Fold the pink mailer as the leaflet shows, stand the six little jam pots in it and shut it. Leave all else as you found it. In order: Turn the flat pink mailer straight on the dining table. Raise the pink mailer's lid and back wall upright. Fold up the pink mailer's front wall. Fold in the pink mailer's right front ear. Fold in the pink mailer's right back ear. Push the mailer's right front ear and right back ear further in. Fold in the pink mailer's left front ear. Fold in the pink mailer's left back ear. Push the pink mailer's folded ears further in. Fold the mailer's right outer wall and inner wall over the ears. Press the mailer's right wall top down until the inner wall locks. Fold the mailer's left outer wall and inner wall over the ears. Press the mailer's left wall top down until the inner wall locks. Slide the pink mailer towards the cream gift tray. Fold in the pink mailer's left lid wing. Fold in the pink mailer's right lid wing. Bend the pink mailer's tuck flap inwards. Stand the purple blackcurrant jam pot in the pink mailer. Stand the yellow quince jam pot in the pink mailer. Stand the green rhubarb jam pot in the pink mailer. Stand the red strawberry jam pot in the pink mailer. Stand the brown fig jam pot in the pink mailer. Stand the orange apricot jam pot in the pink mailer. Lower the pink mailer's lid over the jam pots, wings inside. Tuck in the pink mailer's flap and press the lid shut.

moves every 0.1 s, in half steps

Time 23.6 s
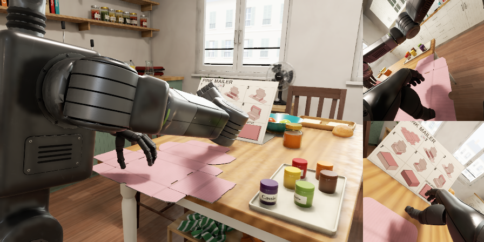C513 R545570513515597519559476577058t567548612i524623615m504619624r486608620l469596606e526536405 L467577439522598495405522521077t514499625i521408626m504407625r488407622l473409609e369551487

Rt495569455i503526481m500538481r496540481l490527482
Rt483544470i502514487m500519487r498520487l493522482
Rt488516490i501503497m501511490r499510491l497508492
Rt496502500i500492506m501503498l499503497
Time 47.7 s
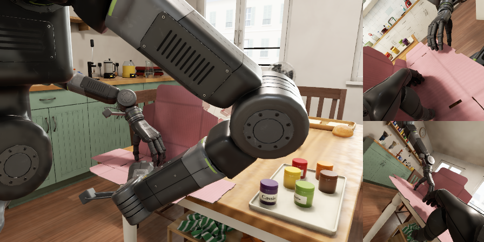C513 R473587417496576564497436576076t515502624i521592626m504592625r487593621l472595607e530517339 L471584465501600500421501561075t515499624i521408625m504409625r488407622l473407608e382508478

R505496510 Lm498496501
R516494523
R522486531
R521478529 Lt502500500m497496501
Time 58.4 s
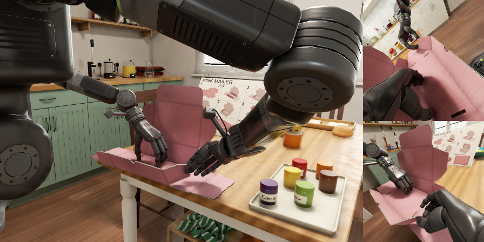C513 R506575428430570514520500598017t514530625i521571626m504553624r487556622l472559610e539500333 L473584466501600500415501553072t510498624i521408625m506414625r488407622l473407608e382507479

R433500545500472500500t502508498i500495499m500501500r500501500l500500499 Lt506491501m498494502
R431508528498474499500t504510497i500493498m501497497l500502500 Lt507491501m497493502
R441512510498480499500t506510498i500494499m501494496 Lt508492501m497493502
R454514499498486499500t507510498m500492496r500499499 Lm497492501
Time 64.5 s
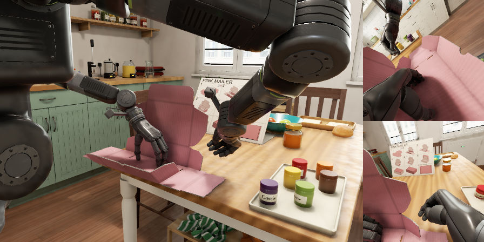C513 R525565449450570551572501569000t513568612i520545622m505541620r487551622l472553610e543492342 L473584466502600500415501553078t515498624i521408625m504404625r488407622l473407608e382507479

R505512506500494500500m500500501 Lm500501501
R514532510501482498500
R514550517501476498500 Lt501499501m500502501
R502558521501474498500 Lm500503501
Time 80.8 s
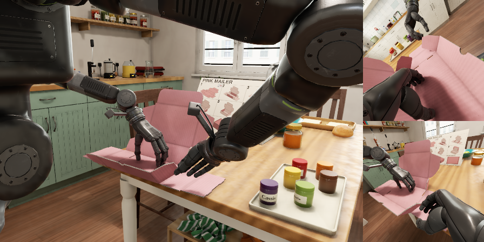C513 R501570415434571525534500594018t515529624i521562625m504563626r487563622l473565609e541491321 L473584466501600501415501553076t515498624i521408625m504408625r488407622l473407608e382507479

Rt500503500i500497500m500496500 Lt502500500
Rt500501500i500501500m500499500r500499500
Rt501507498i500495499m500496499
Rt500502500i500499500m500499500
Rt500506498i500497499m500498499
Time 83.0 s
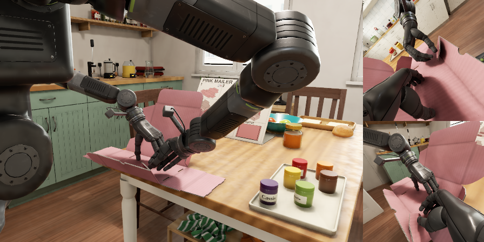C513 R479577437429571506508500600012t515533624i521561626m504560625r487561621l473563609e539497355 L473584466501600501415501553076t515498625i521408625m504408625r488407622l473407608e382507479

R486506498501496498500 Lt502500500
R490502497
R501486490500502500500
R514466481500508500500
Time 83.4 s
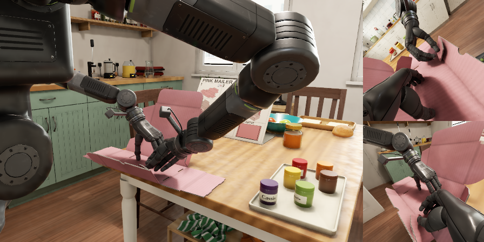C513 R478576436430571506508499600012t515534624i521561626m504560625r487561621l473563609e539497355 L473584466501600500415501553076t515498625i521408625m504407625r488407622l473407608e382507479

R521448471500510500500 Lm499497501
R518442466500512500500
R515444463500512500500
R517446463499512502500
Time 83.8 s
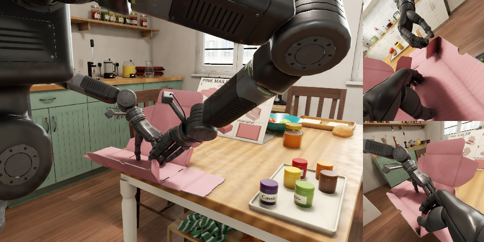C513 R482565430431571512516499599012t515534624i521561626m504560625r487561621l473563609e543490346 L473584466501600501415501553076t515498625i521408625m504408625r488407622l473407608e382507479

R537458480499516502500 Lt502501499
R569474508500524500500
R592488527498530499500 Lt502501500
R603492534498532499500
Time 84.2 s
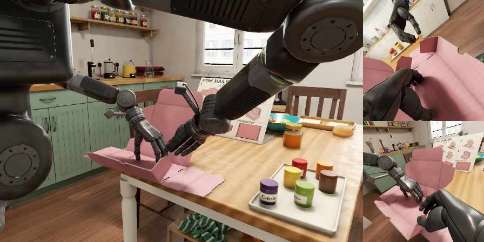C513 R495560431433571523532500595012t515533624i521561626m504560625r487561621l473563609e545485337 L473584466502600500415501553076t515499624i521408625m504408625r488407622l473407608e382507479

R591494531500528500500
R572494525500522500500
R544498515500514500500
R520496510
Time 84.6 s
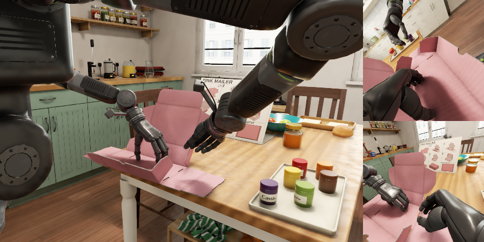C513 R508560435437571531544500590012t515533624i521561626m504560625r487561621l473563609e545484335 L473584466501600500415501553076t515499624i521408625m504408625r488407622l473407608e382507479

hold
Lm500496502
R498500501
hold
hold
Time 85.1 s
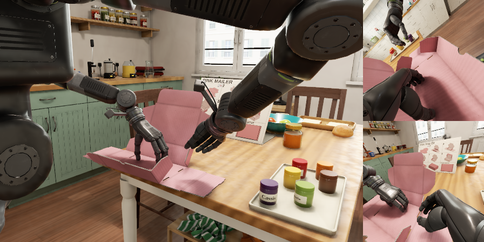C513 R508560435437571531544500590012t515533624i521561626m504560625r487561621l473563609e545484335 L473584466502600500415501553076t515499624i521408625m504408626r488407622l473407608e382507479

R509508511500508500500
R524518526500518500500 Lt501500501m500496501
R538532540500530500500e489546509
R548540550500536500500
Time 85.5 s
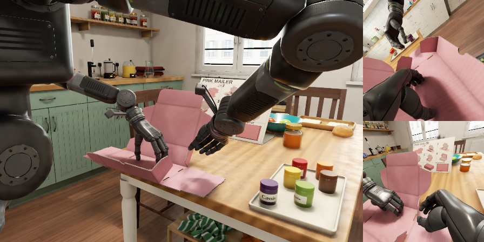C513 R512563439440571538553500585012t515533624i521561626m504560625r487561621l473563609e543489336 L473584466502600500415501553076t515498625i521408625m504408626r488407622l473407608e382507479

R535550550500534500500
R508556542500522500500
R478552531500514500500
R456538522500510500500
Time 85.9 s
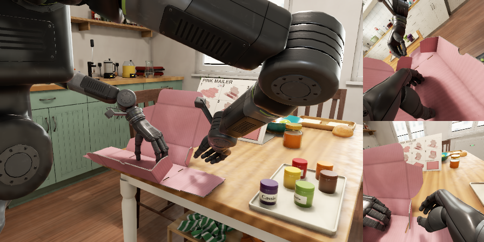C513 R515573448447571547566500575012t515533624i521561626m504560625r487561621l473563609e539501341 L473584466501600500415501553076t515498625i521408625m504408626r488407622l473407608e382507479

R442520519500512500500 Lt501501499
R434506518500514500500 Lm499496500
R433498522501518498500e479536523
R435496529501518498500e476536533
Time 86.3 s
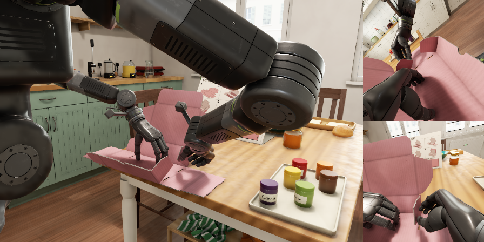C513 R504575451452571552573500568012t515533624i521561626m504560625r487561621l473563609e535509343 L473584466501600500415501553076t515499624i521408625m504407625r488407622l473407608e382507479

R443502538500518500500
R456508543500516500500
R470512539500512500500i500499499
R485510531500508500500
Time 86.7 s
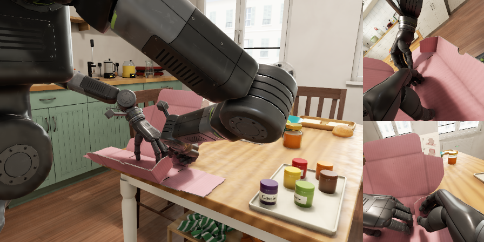C513 R495576459458571557580499560012t515533624i521560625m504560625r487561621l473563609e529517351 L473585466501600500415501553076t515498624i521408625m504407625r488407622l473407608e382507479

R494510521500506500500
R497508516500504500500
R501498511 Lt501501501m500497502
R510484503500498500500i500501501
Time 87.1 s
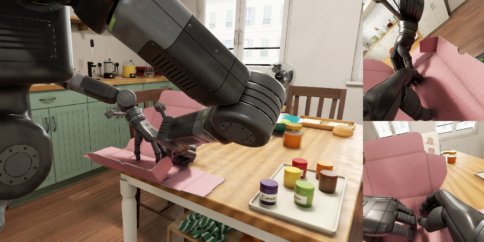C513 R495578462459571558582500558011t515533624i521560625m504560625r487561621l473563609e527519354 L473584466501600500415501553076t515498624i521408625m504407625r488407622l473407608e382507479

R520464495500494500500m500501501e528466491
R531450486500490500500e540448485
R536440490500490500500m500501500
R540440499498490499500
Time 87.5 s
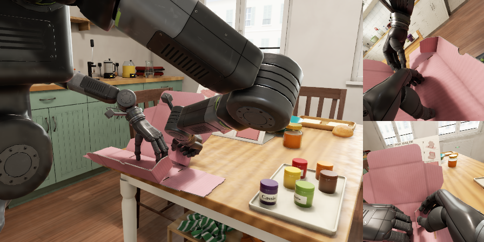C513 R500569460457571556579499562012t515533624i521560626m504560626r487561621l473563609e533511351 L473584466501600500415501553076t515498625i521408625m504408625r488407622l473407608e382507479

R542446493497488497500
R544456471492484493500
R542472443487480488500 Lt501502500
R542482427482476482500e535416458
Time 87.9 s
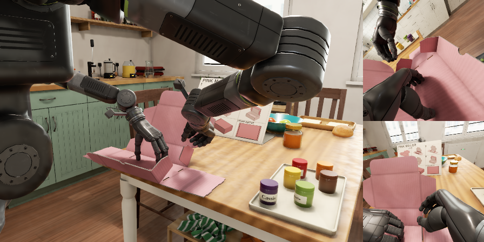C513 R508561455455575548572499569012t515533624i521560626m504561625r487561621l473563609e540498347 L473584466501600500415501553076t515498625i521408625m504408626r488407622l473407608e382507479

R541496431477476481500e530412475 Lt501502499
R539504451471480479500
R537514473469484478500
R536518492467486478500 Lm500496501
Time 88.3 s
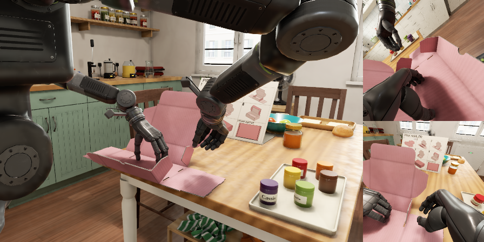C513 R515562443460587528562503578012t515533624i521560626m504561625r487561621l473563609e545483345 L473584466502600500415502553076t515499624i521408625m504408625r488407622l473407608e382507479

R535520500467488478500
R534522504466490475500
R534524504466492475500 Lm499496500
R534522506466492475500e487474565
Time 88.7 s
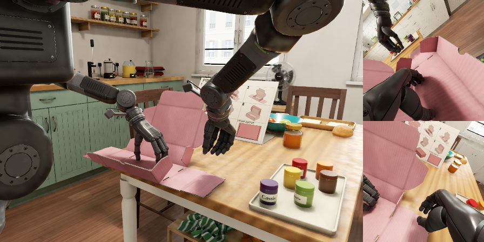C513 R523566442473596506558511581012t515533624i521560626m504561625r487561621l473563609e544474357 L473584466502600500415501553076t515499624i521408625m504408625r488407622l473407608e382507479

R534522506467490476500e486490556 Lt501501501
R532522505469490478500e485508545 Lm499496501
R524516505476494483500e487510536
Re492508519
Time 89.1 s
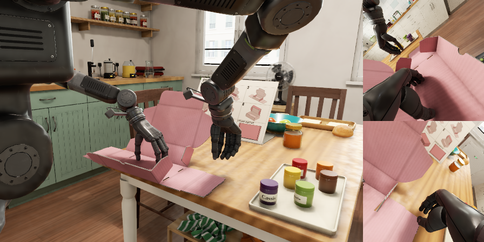C513 R530570442487598485555520581012t515533624i521560626m504561625r487561621l473563609e541474367 L473584466501600501415500553076t515499625i521408625m504408625r488407622l473407608e383507479

hold
hold
R500500500500500500500
Lm500496502
hold
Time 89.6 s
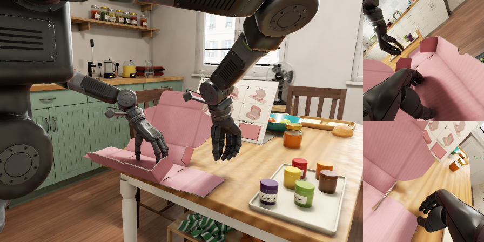C513 R530571442489598483555520581012t515533624i521560626m504561625r487561621l473563609e541474368 L473584466501600501415500553076t515499625i521408625m504408625r488407622l473407608e383507479

R499504502
R501524502 L488518499t501501499
R501544504 L488514499
R499554502 L490510499
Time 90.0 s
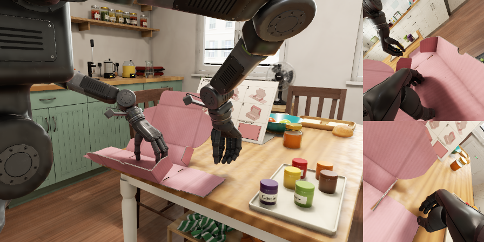C513 R530575442488598483555521581012t515533624i521560626m504561625r487561621l473563609e540477369 L473584466502600500415501553076t515498624i521408625m504406626r488407622l473407608e382507479

R500548500 L492508498t501502500m500497501
R499540498
R497530495 L493506496t500501500
R493518490 Lm500499500
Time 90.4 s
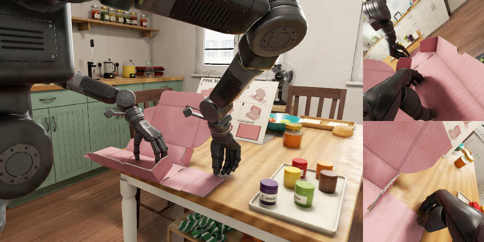C513 R530584442488598483555521581012t515533624i521560626m504561625r487561621l473563609e539483370 L472584466502600500415502553078t516499624i521408625m504405626r488407622l473407608e381507479

R490506485
R487504480e504496493 Lt499499500m501500500
R487504480 Lm501501500
R487504480
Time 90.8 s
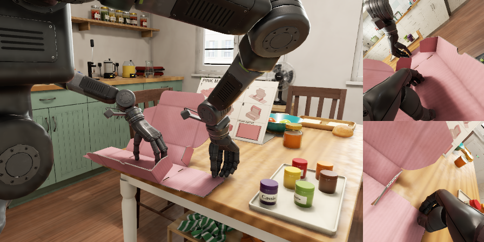C513 R529584440489598484555520581012t515533624i521560625m504561625r487561621l473563609e540483369 L472584466501600500415501553079t516500624i521408625m503405625r488407622l473407608e381507479

R489500482i500501500 Lt499498501m501502501
R495494490498498499500
R497480497500496500500m500499500 L496506499m500502501
R491458495507488496500 Lm500502501
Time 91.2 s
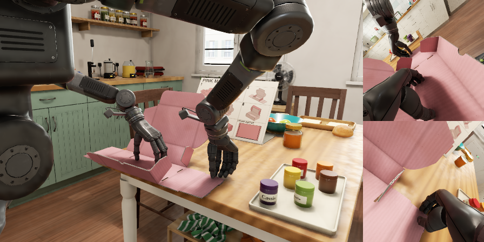C513 R528583438489598483554520581013t515533624i521561626m504561625r487561621l473563609e540482367 L472584466501600500415501553078t515500625i521408625m504406625r488407622l473407608e381507479

R479440487514480494500i500499500 Lt500497500m500503501
R469426478519474491500
R464422473522470490500e521464435
R468428474519474491500e515470442 Lm499503500
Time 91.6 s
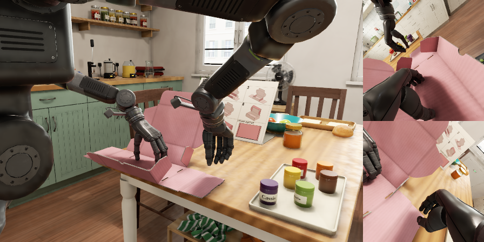C513 R523570435497600494542507591012t515533624i521560626m504560625r487561621l473563609e544476357 L472584466501600500415501553077t515499624i521408625m505407626r488407622l473407608e381507479

R475446480514478494500 Lt500498500
R486468492507488496500
R493488496
Lm500503500
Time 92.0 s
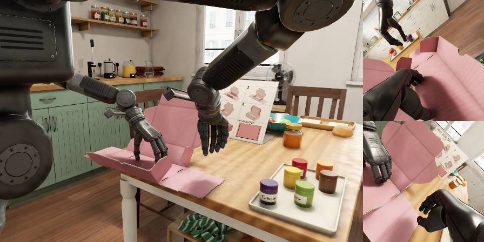C513 R520563433500600500533499594012t515533624i521560626m504560625r487561621l473563609e545474351 L472584466501600500415501553077t514499624i521408625m504407625r488407622l473407608e382507479

Lt501498500
hold
Lm499504500
Lm499504501
R498498499
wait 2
R512516510493510504500 L492480498t501494500i500504500m500505500r500503500l500504501
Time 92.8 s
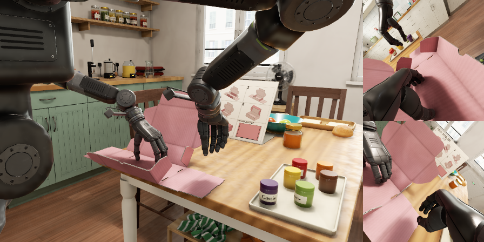C513 R520563433500600500533500594012t515533624i521560626m504560625r487561621l473563609e545474351 L472584466501600500415501553075t515498624i521408625m504408625r488408622l473407608e382507479

R525534522485522508500 L491450495t500490500i500510500m500509500r500509500l500509501
R535546531481530509500 L493414494t500487500i500513500m500512500r500512500l499512501e482450526
R536548533481532509500 L489400495499498502500t500488500i500513500m500512500r500512500l499509499
R533546529483528509500 L478406498494488500500t500490500i500512500m500512500r500512500l499509499
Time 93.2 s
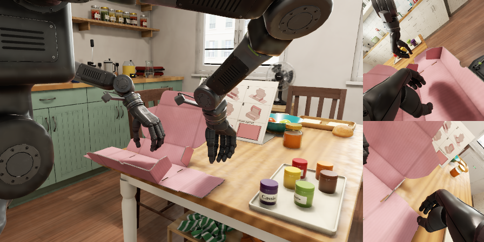C513 R527572439492599488550514585012t515533624i521560626m504560625r487561621l473563609e543476361 L471569465500600500415500552045t515483624i521423625m504423625r488422622l473422609e378499483

R529544523485524508500e480518555 L468424503487478500500t500491500i500512500m500512500r500512500l500511500
R517542513491514504500e484518541 L460452509484470499500t500491500i500512500m500512500r500512500l500513500
R505540506496506501500 L458472515482466499500t500491500i500511500m500511500r500512500l500508500
R498538499 L456492516480464498500t500490500i500505500m500506500r500505500l500505500
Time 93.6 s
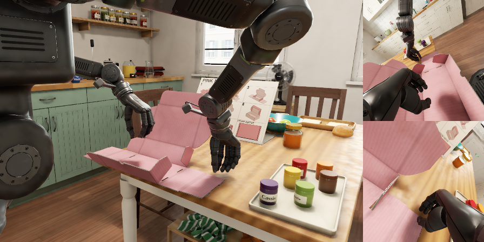C513 R530581441488598483557521580012t515533624i521560626m504560625r487561621l473563609e540480369 L463561467502599489406505534020t515472624i521438625m504438626r488437622l472435609e367494484

R499532496 L455494518480462498500t500495499i500503499m500502499r500504500l500503500
R495522490 L456496516480462498500t502482494i500511497m501507498
R491510487 L456496516480464498500t500498500i500501500m500501500
R487504481 L456498516480464498500t500494498i500502499m500502499
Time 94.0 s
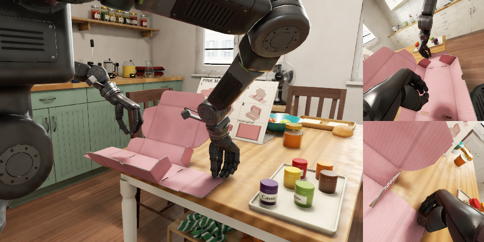C513 R529584440488598484557520580012t515533624i521559625m504560625r487561621l473563609e540483369 L455560470507597477401509508005t516462622i521443624m504441625r488439622l472437609e355494482

R487504480i500501500 L455498518480464498500t499508503i500495502m500498501e446486486
R487504480 L458498517480464498500t499505502i500497501
R489502482 L455496518480462498500m500498501
R493498488 L456498516479464500500m500499500
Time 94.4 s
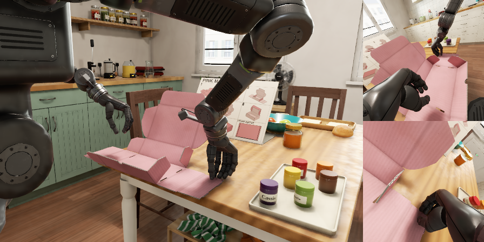C513 R527584437488598484557520580012t515533624i521560625m504560625r487561621l473563609e540483367 L447560473516593467402510482012t515467624i521440625m504440625r488439622l472437609e344491479

R496490491 L456496516482464499500
R493476494502494499500 L456496514482464499500
R488458497507488496500e510472486 L454496514482464499500
R474436490512478495500e515464471 L454498516480464498500
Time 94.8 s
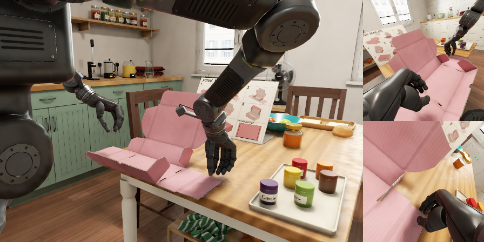C513 R525579437491599486553517583012t515533624i521560625m504560625r487561621l473563609e541481365 L439559476525588460410507458013t515467624i521440625m504440625r488439622l472437609e335488475

R463422483515472492500e519458456 L454498516480462498500
R456416479517466492500 L456498514482464499500
R454418478519464493500 L459496511482468499500
R449430489516462494500 L475496507488478499500
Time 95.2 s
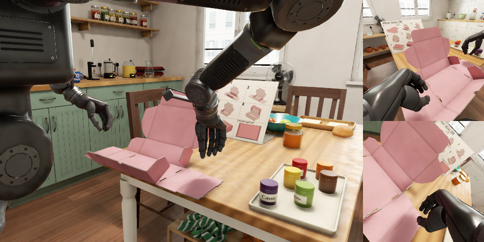C513 R517564433498600496533504594012t515533624i521560625m504560625r487561621l473563609e545473355 L431559479536582456422501438013t515467624i521440625m504440625r488439622l472437609e327485471

R443448502512462495500 L489498503
R436472519507460498500e495484524
R433490530502460499500e490484547
R431500536500460500500e486484561
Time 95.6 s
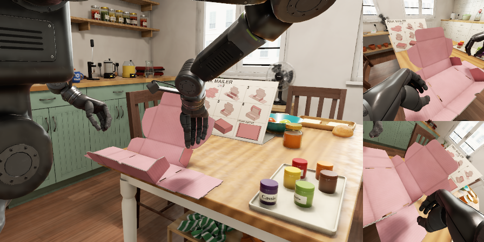C513 R505559438501600500508500600012t515533624i521560625m504560625r487561621l473563609e544470357 L430559479537582456423500436013t515467624i521440625m504440625r488439622l472437609e326484470

R431504538500460500500e480490569
R438504534500464500500
R448502527500470500500
R470500516501482502500
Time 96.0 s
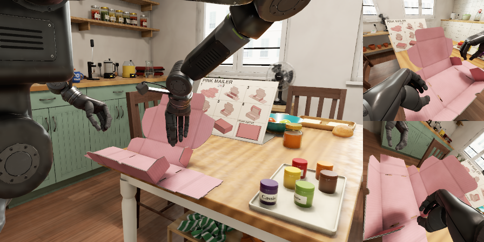C513 R493560444501600500485500599012t515533624i521560625m504560625r487561621l473563609e541468370 L430559480537582456423500436013t515467624i521440625m504440625r488439622l472437609e326484471

hold
hold
R501498496
hold
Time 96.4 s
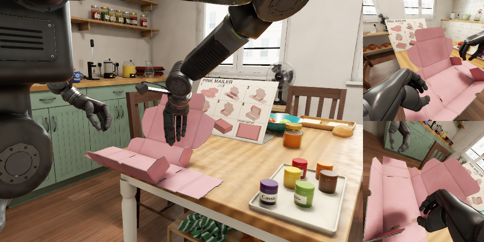C513 R493560445500600500483500599012t515533624i521560625m504560625r487561621l473563609e540468371 L430559479537582456423500436013t515467624i521440625m504440625r488439622l472437609e326484471

R490502505t500494500i500506500m500506500r500505500l500506500
R474510517500502500500t500489500i500511500m500512500r500510500l501509500
R456520531500504500500t500484500i500515500m500514500r501511500l500512500 L490506491498500499500
R443528539t500483500i500517500m500516500r501512501l500517500 L471522479495498496500
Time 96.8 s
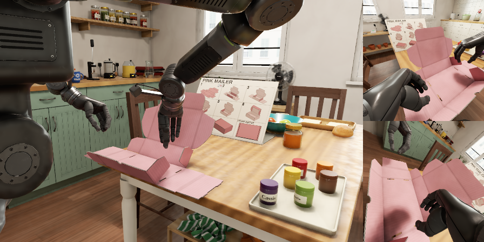C513 R487562449500600500485500599039t515520625i521574625m504573625r488572621l473574610e538471375 L429559479537581455423500436013t515467624i521440625m504440625r488439622l472437609e326484470

R448530537500504500500t500482500i500517500m500517500r500514501l500516500e467538555 L457534469493496494500
R467532521t500484500i500515500m500516500r500516501l501513499 L457536471493494494500
R488532507r500514499 L462532472493494494500
R496532501m500505500r500509499l500506498 L464530473495496494500
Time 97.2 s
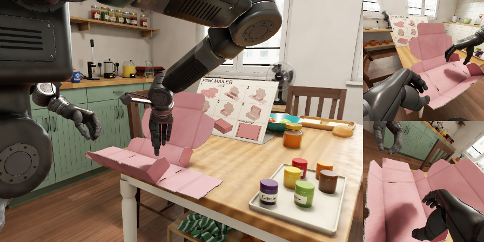C513 R481569453500600500486500599074t515502625i521591625m504591625r488590622l473591609e534478383 L421566473542577453426500433013t515467624i521440625m504440625r488439622l472437609e321485466

R498530501 L465530471495496494500
R498532501i500501500 L464530473495496494500
R498532499 L462532472493496496500
R501532498 L461532470493496496500
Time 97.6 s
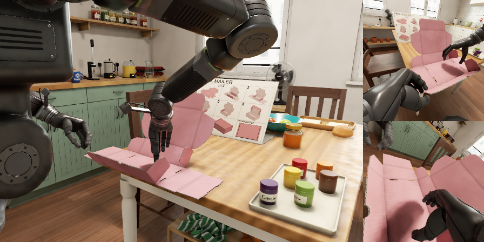C513 R480575454500600500486500599076t515501625i521592625m504592625r488593622l473594607e532483383 L414572468546574451427500431013t515467624i521440625m504440625r488439622l472437609e316490459

R501532498 L463532470493496494500
R501536498e491526504 L489530466495496494500
R501540498 L519528462497498497500
R502542499 L550518471
